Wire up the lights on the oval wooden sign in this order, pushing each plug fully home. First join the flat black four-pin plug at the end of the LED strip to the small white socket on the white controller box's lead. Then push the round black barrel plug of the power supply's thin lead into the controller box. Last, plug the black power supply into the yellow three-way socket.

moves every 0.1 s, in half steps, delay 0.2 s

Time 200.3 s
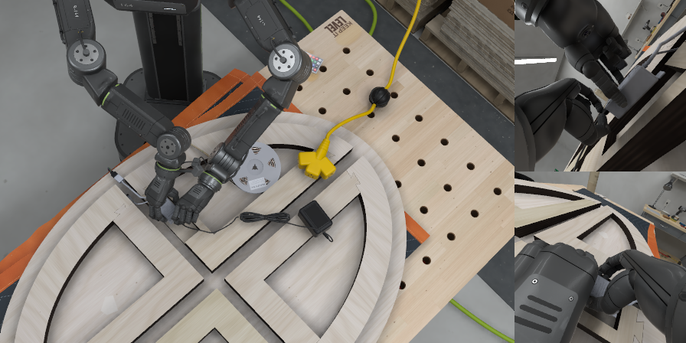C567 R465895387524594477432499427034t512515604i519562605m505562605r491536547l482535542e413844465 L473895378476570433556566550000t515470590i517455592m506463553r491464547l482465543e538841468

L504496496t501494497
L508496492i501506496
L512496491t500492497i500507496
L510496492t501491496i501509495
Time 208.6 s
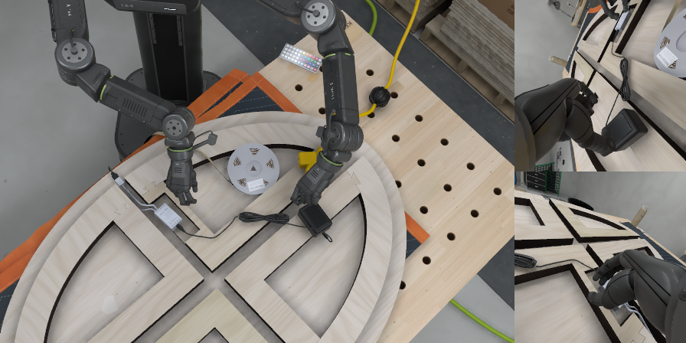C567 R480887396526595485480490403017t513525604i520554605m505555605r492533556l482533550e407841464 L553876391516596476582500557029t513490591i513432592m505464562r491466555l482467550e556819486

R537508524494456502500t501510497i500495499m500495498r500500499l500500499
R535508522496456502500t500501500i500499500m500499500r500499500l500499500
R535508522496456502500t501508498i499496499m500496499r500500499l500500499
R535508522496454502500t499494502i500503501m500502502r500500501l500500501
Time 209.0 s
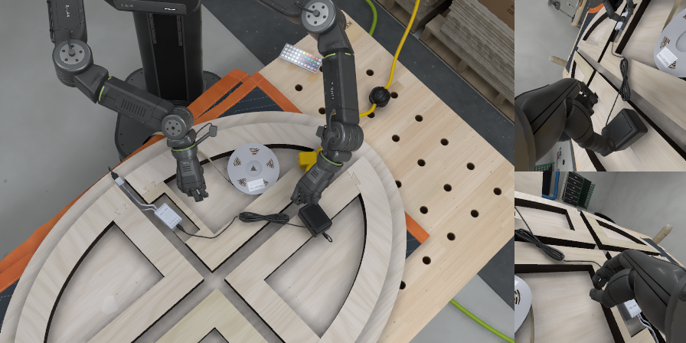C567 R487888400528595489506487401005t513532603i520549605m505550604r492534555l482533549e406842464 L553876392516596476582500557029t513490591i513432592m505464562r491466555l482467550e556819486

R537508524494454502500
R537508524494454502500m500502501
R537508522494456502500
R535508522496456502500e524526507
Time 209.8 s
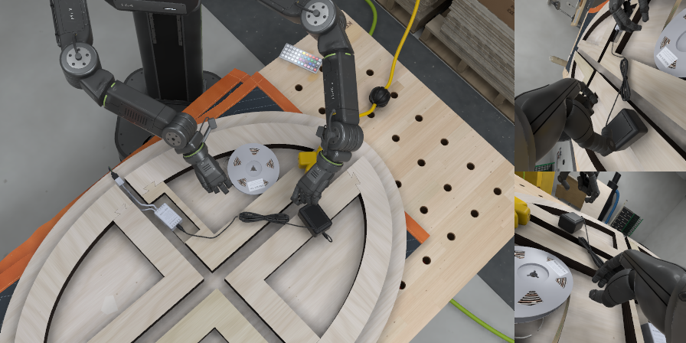C567 R499892406527596499553484417011t513528604i519551605m505551605r492534555l482533550e409846465 L553876391516596476582500557029t513490591i513432592m505464562r491466555l482467550e556819486

R510534508
R504520506
hold
hold
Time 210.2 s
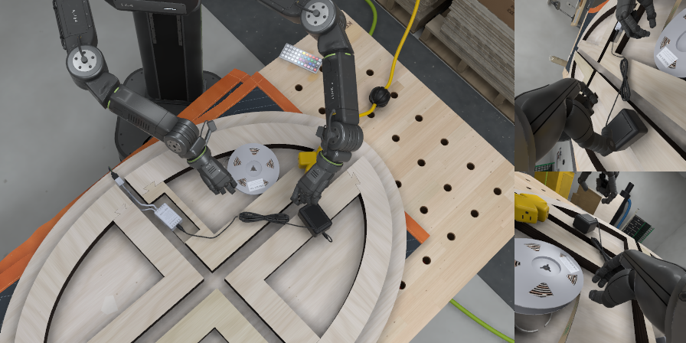C567 R502896408527596501563483424012t513527604i519551605m505551605r492534555l482533550e412850466 L553876391516596476582500557029t513490591i513432592m505464562r491466555l482467550e556819486

hold
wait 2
L494496502498500500500
L484492495494502504500
L471486483486504507500
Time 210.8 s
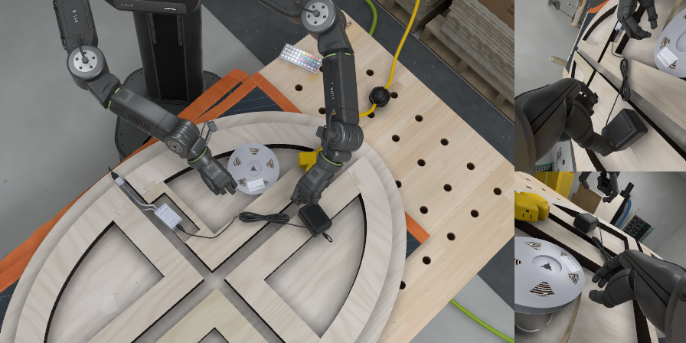C567 R502897408527596501563483424012t513527604i519551605m505551605r492534555l482533550e413851466 L553876391516596476582500557029t513490591i513432592m505464562r491466555l482467550e556819486

L453480470477506513500e492510490
L440472457467506518500e491508486
L430464447459502524500e491510486
L427456439453498526500e489512483
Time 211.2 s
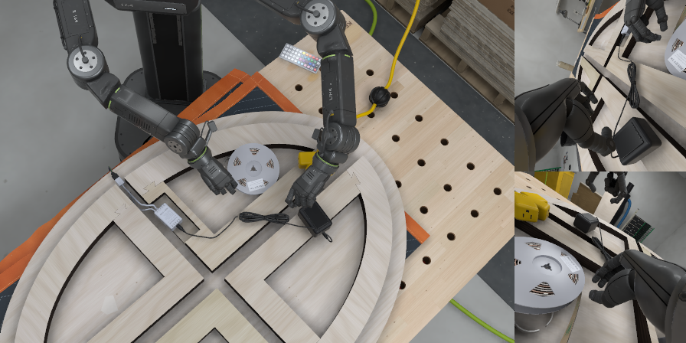C567 R502897408527596501563483424012t513527604i519551605m505551605r492534555l482533550e413851466 L548874387511594468583509555029t513490591i513432592m505464562r491466555l482467550e556820485

L427452435451490528500e489516481
L435452433453482528500e487518481
L445458435459470526500e487520479
L459474442469460523500e485522477
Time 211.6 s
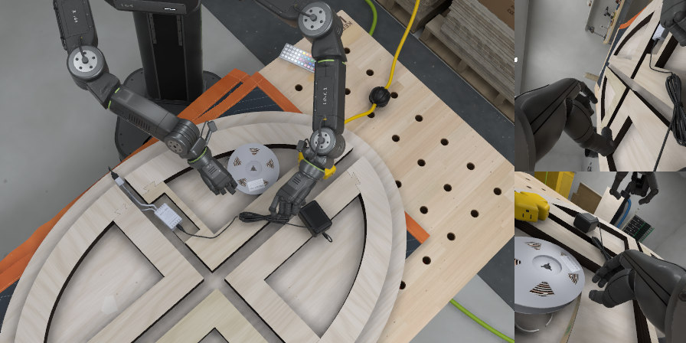C567 R502897408527596501563483424012t513527604i519551605m505551605r492534555l482533550e412851466 L536866376499583444579535551029t513490591i513432592m505464562r491466555l482467550e554821483

L472498455483452517500e487526479
L483526469499450512500e485526479
L501550488518452503500e487526481
L522562509532456493500e493522488
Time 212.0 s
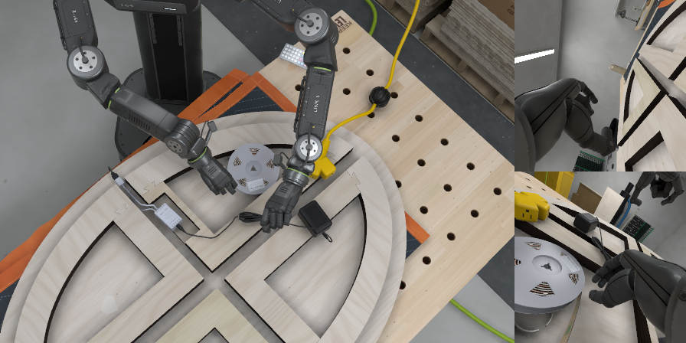C567 R502897408527596501563483424012t513527604i519551605m505551605r492534555l482533550e413851466 L529863365503573432561553559029t513490591i513432592m505464562r491466555l482467550e552823480

L545562528543466482500e498516494
L564554543549480476500e504510502
L573544557551494474500
L573532565551508476500
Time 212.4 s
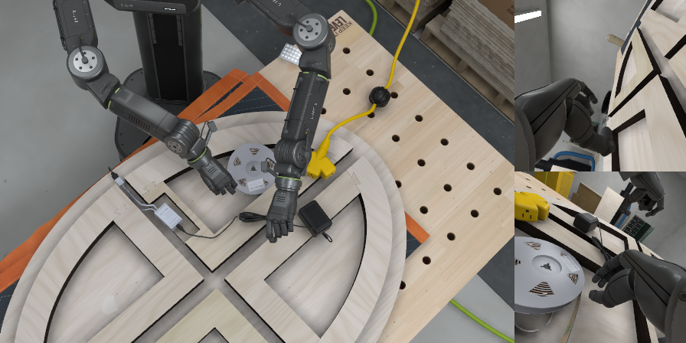C567 R502897408527596501563483424012t513527604i519551605m505551605r492534555l482533550e413851466 L535873366522583448546538580029t513490591i513432592m505464562r491466555l482467550e551827479

L567520571547520482500e517502519
L557510573543530488500e515498517
L543500570534538496500e515496517
L529492563526542501500e513498515
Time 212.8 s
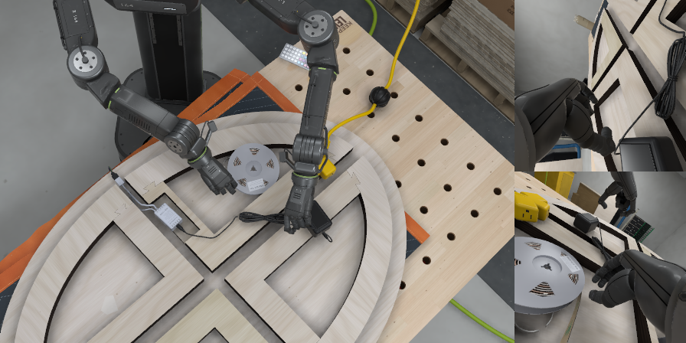C567 R502897408527596501563483424012t513527604i519551605m505551605r492534555l482533550e413851466 L548879377531591472552508585029t513490591i513432592m505464562r491466555l482467550e554827481

L517486555518542505500e511500513
L510482545510540508500e508500508
L504482536506534508500e506502506
L501482526502528508500e502502502
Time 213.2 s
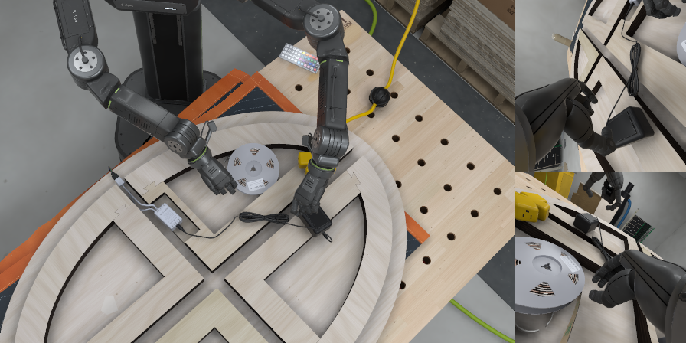C567 R502897408527596501563483424012t513527604i519551605m505551605r492534555l482533550e412851466 L553878387525594479571497571029t513490591i513432592m505464562r491466555l482467550e557826485

L497484520500520506500
L497490512
hold
L500498504500502500500
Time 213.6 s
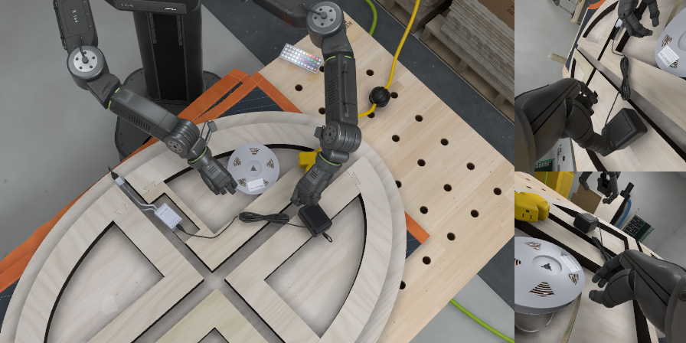C567 R502897408527596501563483424012t513527604i519551605m505551605r492534555l482533550e412851466 L553876391518596477580499559029t513490591i513432592m505464562r491466555l482467550e559826487

L498498504
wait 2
Lt500500501i500499501
Lt501503506i501495507m499499508
Lt503509511i502487512m499490527
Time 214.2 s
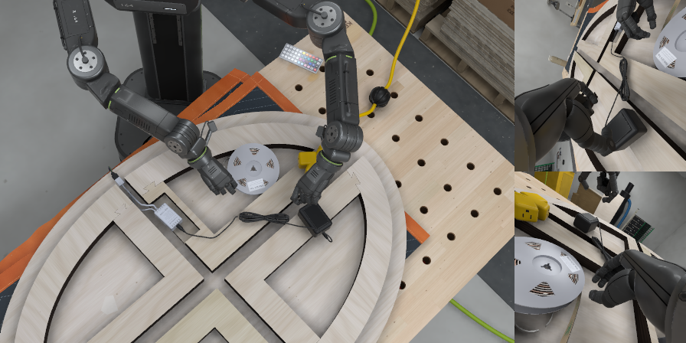C567 R502897408527596501563483424012t513527604i519551605m505551605r492534555l482533550e412851466 L553876392517596476582500557029t513490591i513432592m505464562r491466555l482467550e559826487

Lt500516512i503483511m499466540
Lt499517506i506486505m501455533
Lt498512502i503494501m501458516
Li504498500m501477502
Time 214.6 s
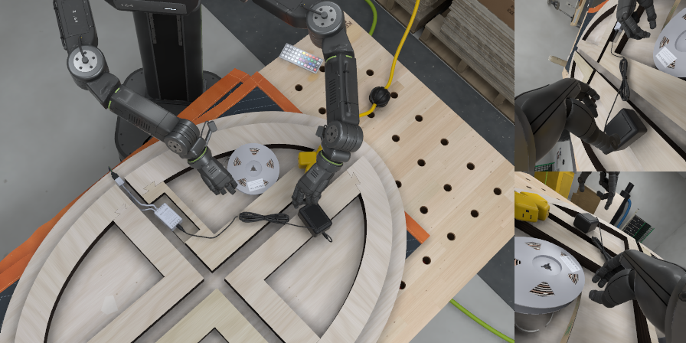C567 R502897408527596501563483424012t513527604i519551605m505551605r492534555l482533550e412851466 L553876392517596476582500558059t514502604i515415605m504446598r491466555l482467550e559826487

Lm500488499
hold
hold
R496502504 Lt500498501i500501500m500501500
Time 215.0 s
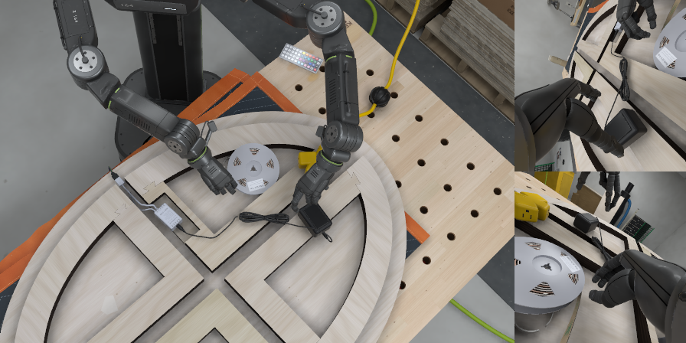C567 R502897408527596501563483424012t513527604i519551605m505551605r492534555l482533550e412851466 L553876392517596476582500558081t513510603i520412605m505412605r491466555l482467550e559826487

R494516502 Lt500491501i500505500m500507500
R490530502 L498500504i500504500m500511500
R492538502 Lt500495500i500501499m500506500
R496536504 Lt500499500m500505500
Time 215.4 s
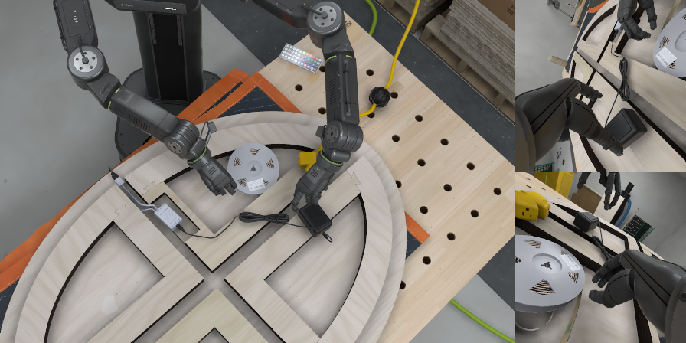C567 R502898408527596501563483424012t513527604i519551605m505551605r492534555l482533550e412851466 L553876392517596476582500558081t513509604i520416606m505413605r491466555l482467550e559826487

R504524510 L498500504i500497498
R509514514 L498500504i500495498
R513506519 L498500504t500499499i501492498
R515500519 L496500504t500498500i501494498m500502500
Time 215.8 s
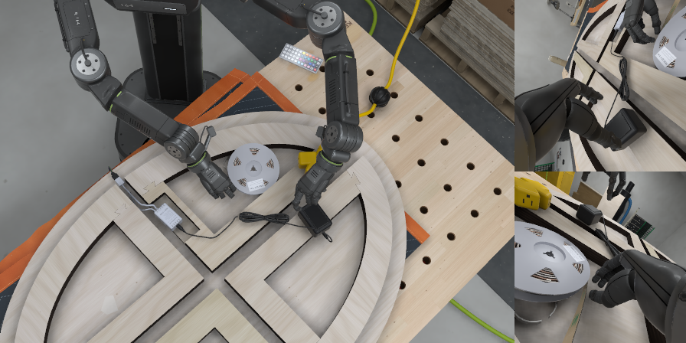C567 R502905408527596501563483424012t513527604i519551605m505551605r492534555l482533550e413854467 L553876392517596476582500558069t513503605i519421607m505421605r491466555l482467550e559827487

R515498519 L496502504t500489501i500501500m500505500r500500499l500500499
R515496521 L498502502t500498500i500502499m500499500r501500500l501500500
R515496521i501501500 L500510500i500504500
R515496521 L502518498i500502499m500497500r500500501l500500501
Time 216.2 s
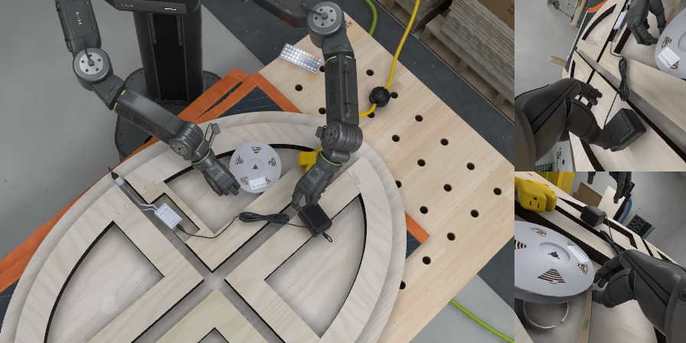C567 R504905410527596501563483424012t513527604i519551605m505551605r492534555l482533550e415855468 L553877392517596476582500558068t513500605i520416606m505423605r491466555l482467550e559827487

R515496519 L502526498i500503500
R513498519 L502528496
R509498514 L502530496
R504498510 L502526496
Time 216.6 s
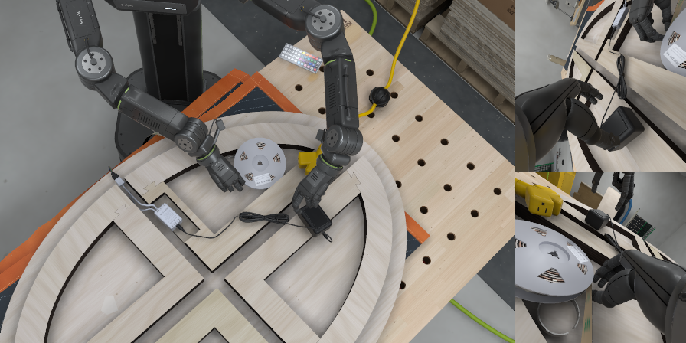C567 R507905413527596501563483424012t513527604i520552605m505551605r492534555l482533550e416854468 L554880391517596476582500558066t513500604i520420605m505421605r492466556l482467550e558828486

L500518498
hold
Ri499500500
hold
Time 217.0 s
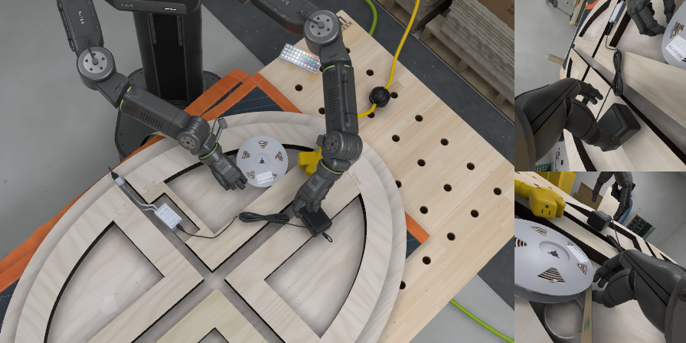C567 R509905414527596501563483424012t513527604i520552605m505551605r492534555l482533550e417854468 L555885390517596476582500557066t513500604i520421606m505421605r492466556l482467550e557831484

hold
hold
hold
hold
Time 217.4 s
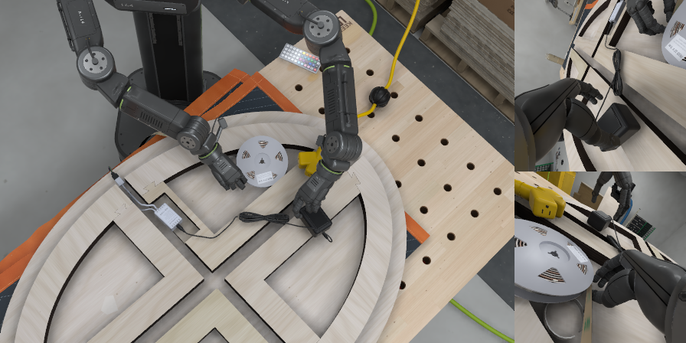C567 R509905414527596501563483424012t513527604i519552605m505551605r492534555l482533550e417854468 L555885390517596476582500558066t513500604i520421606m505421605r492466556l482467550e557831484

Ri501500500
hold
hold
hold
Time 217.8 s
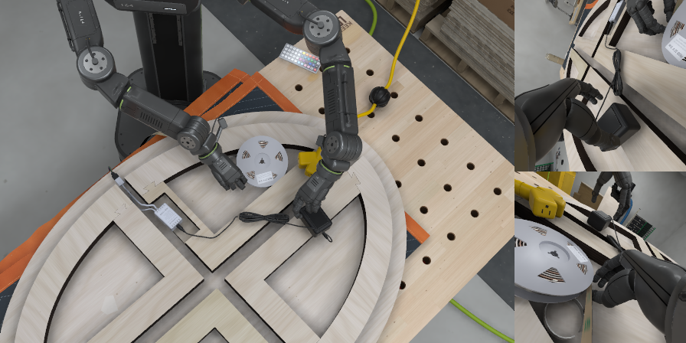C567 R509905414527596501563483424012t513527604i520552605m505551605r492534555l482533550e417854468 L555885390517596476582500558066t513500604i520421606m505421605r492466556l482467550e557831484

hold
hold
R500498506 L500510500
R502496508 L502520498
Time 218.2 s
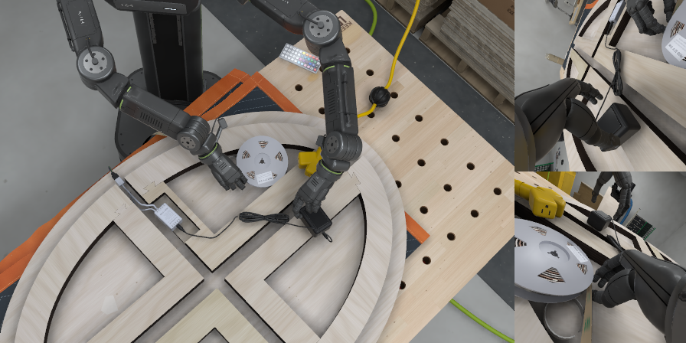C567 R509905414527596501563483424012t513527604i520552605m505551605r492534555l482533550e417854468 L555885390517596476582500558066t513500604i520421606m505421605r492466556l482467550e557831484

R506496510 L504530496
L502532494
R494490502 L502530494
R482482491t500497500i499503500m500503500 L502526496
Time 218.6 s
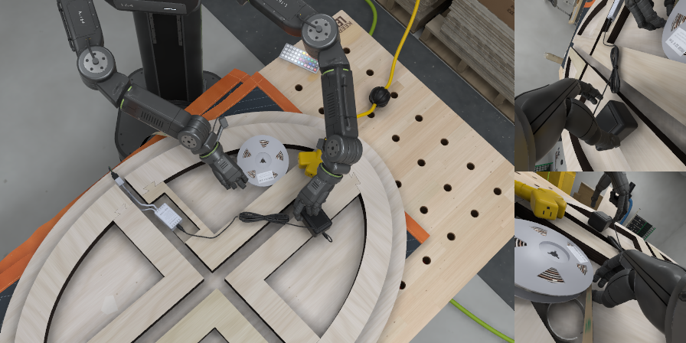C567 R510905415527596501563483424012t513527604i520552605m505551605r492534555l482533550e417854468 L556889389517596476582500558066t513500604i520421606m505421605r492466556l482467550e556833483

R477462487t500491500i499509500m500509500 L502524498
R475446485m500509500 L500520498t500497500i500502500m500503500
R463434488i500506500 Lt500495500i500504500m500505500
R446434491500502500500t500499500i501500500m500501500 Lt500495500i500504500m500505500
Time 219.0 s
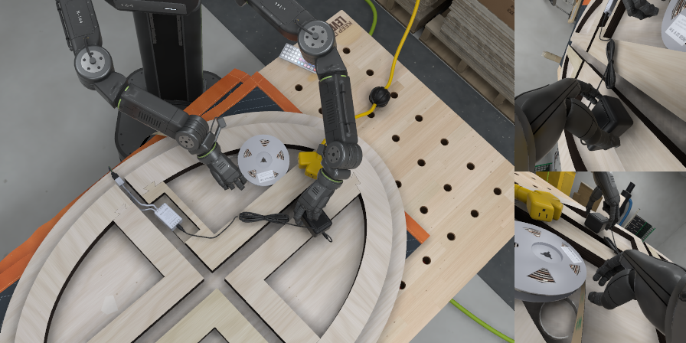C567 R507901413527596501563483424022t512522604i519557605m505557605r492534555l482533550e416853467 L556894387517596476582500557066t513500604i520422606m505421605r492466556l482467550e555836481

R430448499502512496500t500495500i501505500m500505500 L498500504t500495500i500504500m500505500
R416464506506522492500t500490500i500510500m500510500 Lt500499500i500504500m500505500
R395478513508530490500t500484500i500515500m500515500 Lt500501500i500504500m500505500
R377482516510534490500t500482500i500517500m500517500 Lt500501500i500504500m501500500
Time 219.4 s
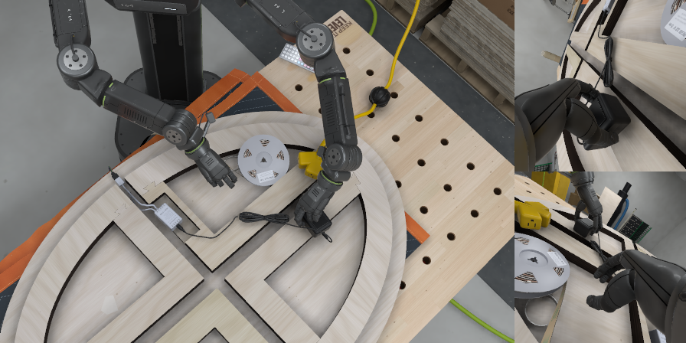C567 R501892411528596500562482423030t512518604i520560605m505561605r492534555l482533550e407847464 L557895387517596476582500558056t513495604i520426605m505427605r492466556l482467550e554838480

R367484518510534490500 Li500504500m500499500
R363484520510534490500 Li500505500
R363486520510534490500 Lt500488500m500506500r500500499l501500499
R363486520510536490500 Lt501476498i499510499m500512498r500500497l501500498
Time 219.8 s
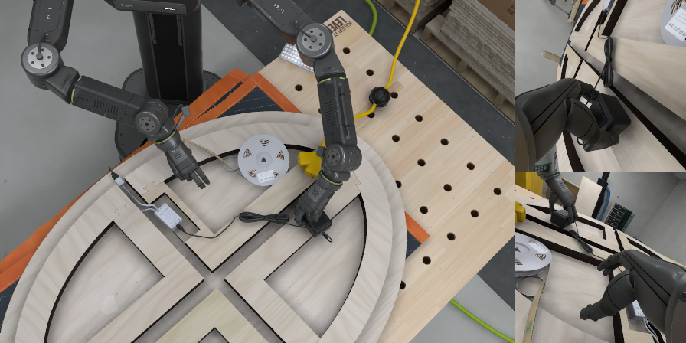C567 R482889413533594499545483413068t512499605i520580606m506579606r492534555l482533550e387846463 L556895387517596476582500557055t513496604i520430606m505428605r492466556l482467550e554838480

R363486520510536490500 Lt502467495i499514498m500516497
R365486518510534490500 Lt502468494l501500498
R375486516510532492500 Lt502468493i499516497m500516496r500500498l501500498
R393490515508526492500 Lr500500498
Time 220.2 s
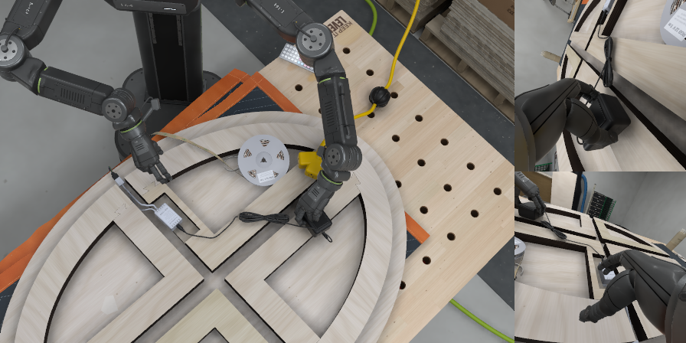C567 R457886416539592496523486404072t512497604i520581606m506581605r492534555l482533550e366846468 L557895387517596476582500558050t512494605i520431605m505431605r492466553l482467549e554838480

R427492513506518496500 Lr500500498l500500498
hold
Lr500500498l500500498
R496500502
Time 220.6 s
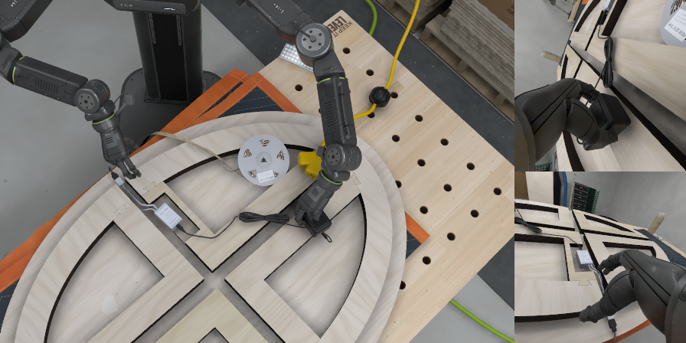C567 R441884418542591494509490401072t512497604i520581606m506581605r492534555l482533550e352846476 L556895387517596476582500558050t512493604i520431605m506431605r492467551l483467546e554838480

hold
Lt503468494r500499498l500499499
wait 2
R500500500
Li498515498r500499499l500499499
